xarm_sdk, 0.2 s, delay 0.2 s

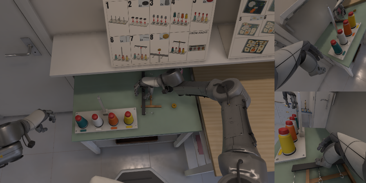R 613 -62 802, -31 32 -89, 54 84 12, 30, tips 15 27 134, 25 74 135, 7 74 135, -11 44 71. L 454 402 904, 0 0 -100, -87 50 0, 33, tips 14 -26 134, 26 -75 135, 6 -75 135, -11 -43 71. Base. Camera 151 -5 1884, 41 -3 -91, -8 -100 0
right.set_servo_cartesian([612.5, -61.7, 801.7, 172.4, -25.5, 150.6])
right.set_gripper_position(250)
right.move_thumb(14.8, 27.4, 133.9)
right.move_index(25.4, 73.8, 135.3)
right.move_middle(7.0, 74.2, 135.4)
right.move_ring(-10.8, 43.7, 71.4)
left.set_servo_cartesian([454.0, 402.4, 903.9, -179.8, -0.1, -120.1])
left.set_gripper_position(270)
left.move_thumb(14.5, -25.8, 134.5)
left.move_index(25.9, -74.6, 135.3)
left.move_middle(6.3, -75.3, 135.3)
left.move_ring(-10.6, -43.4, 71.5)
base.move(0.0, 0.0, 0.0)

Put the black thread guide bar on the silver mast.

right.set_servo_cartesian([628.3, -73.2, 788.7, 176.8, -13.7, 160.9])
right.set_gripper_position(251)
right.move_thumb(15.1, 27.6, 133.9)
right.move_middle(7.0, 73.8, 135.4)
right.move_ring(-10.8, 43.7, 71.5)
left.set_servo_cartesian([453.8, 402.3, 904.0, -179.8, -0.1, -120.1])
left.set_gripper_position(269)
left.move_thumb(14.3, -26.1, 133.6)
left.move_middle(6.3, -74.8, 135.2)
base.move(0.0, 0.1, 0.0)
